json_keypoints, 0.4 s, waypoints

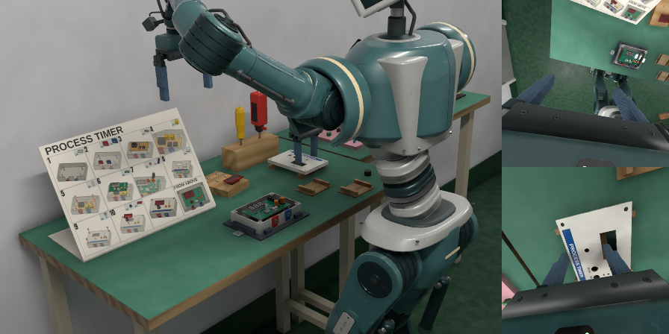R 526 -277 36, 0 1 -100, 0 100 1, 65. L 321 345 438, 0 0 -100, 0 -100 0, 110. Base. Camera -752 1198 818, 67 -64 -38, -71 -71 -4
{"right": {"points": [525.4, -278.1, 156.2, 526.0, -319.9, 36.0, 525.7, -235.0, 36.5]}, "left": {"points": [321.4, 344.8, 558.1, 321.5, 279.7, 438.1, 321.4, 409.7, 438.1]}, "base": [0.0, 0.0, 0.000]}

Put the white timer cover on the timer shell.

{"right": {"points": [525.4, -278.0, 158.3, 525.9, -312.2, 38.1, 525.7, -242.4, 38.5]}, "left": {"points": [321.4, 344.7, 558.4, 321.5, 279.6, 438.4, 321.4, 409.6, 438.3]}}
